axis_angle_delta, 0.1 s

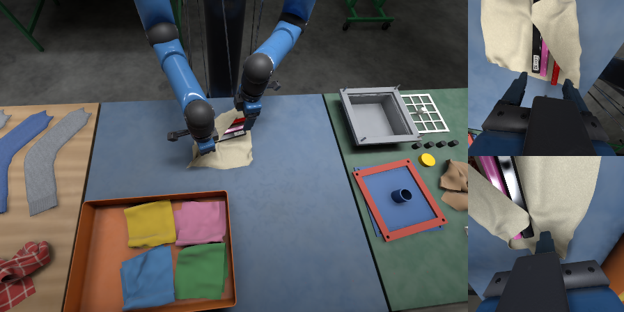R 433 -54 22, 0 0 -100, 93 37 0, 0. L 325 80 73, 2 -6 -100, -97 -25 -1, 73. Base. Camera 738 10 704, -39 5 -92, 0 100 6

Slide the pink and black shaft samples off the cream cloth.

right position: 0.0 0.0 -0.4
left position: 0.5 -0.4 -0.1; rotation: 0.24 0.10 0.97 3.8
base: 0.0 0.0 0.0
